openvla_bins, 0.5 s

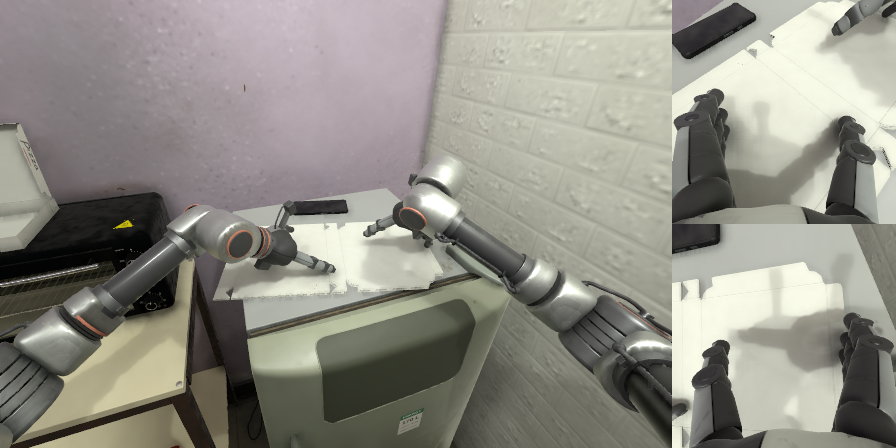R 154 24 759, -14 43 89, 99 5 13, 126, tips 0 -76 145, 23 74 147, 0 74 147, -23 76 146. L -71 65 717, 48 19 86, 74 44 -51, 126, tips 0 75 145, 23 -74 147, 0 -74 147, -23 -75 146. Base. Head -9 32. Camera 454, 0 -85 -52

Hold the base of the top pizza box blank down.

126 129 128 128 130 125 255 128 128 128 128 128 128 128 128 128 128 126 129 128 128 128 128 128 128 255 128 129 128 128 128 128 128 128 128 128 129 129 128 128 128 128 128
